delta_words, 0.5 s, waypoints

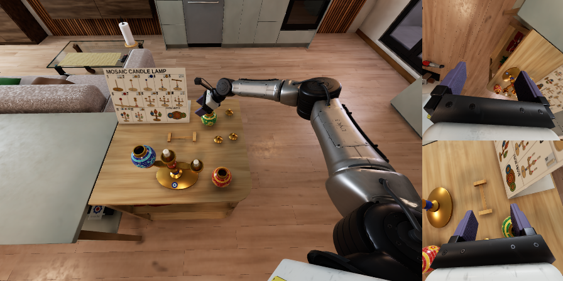R -54 563 552, -71 70 3, 5 1 100, 65. L -405 307 -81, 0 100 0, -35 0 94, 94. Base. Camera 752, 0 84 54, 100 0 0

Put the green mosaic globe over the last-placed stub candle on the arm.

R right 45 down 20 away 55 cw 11 L right 0 B500500500
